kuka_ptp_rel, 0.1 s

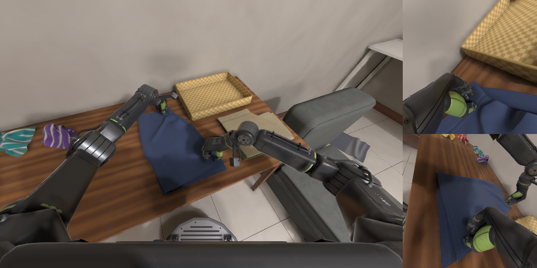R joints 45 37 -65 107 64 -59 -14, 406 -45 782, -1 0 -100, 30 95 -1, 10, tips 15 35 124, 21 59 125, 4 60 125, -13 60 122, -28 62 110. L joints 60 18 -52 47 35 -55 28, 698 205 785, 0 -1 -100, -100 -4 0, 10, tips 15 -34 125, 21 -59 125, 4 -59 125, -13 -60 122, -27 -62 109. Torso joints 389. Base. Head 0 52. Camera 99 0 1350, 61 0 -79, 0 -100 0

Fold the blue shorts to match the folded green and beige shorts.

R: PTP_REL {A1 -0.06, A2 -0.02, A3 -0.03, A4 -0.07, A5 -0.04, A6 0.07, A7 -0.06}
R: GRIP(10.8)
L: PTP_REL {A1 -0.09, A2 0.09, A3 0.01, A4 0.19, A5 -0.03, A6 -0.04, A7 0.07}
L: GRIP(10.3)
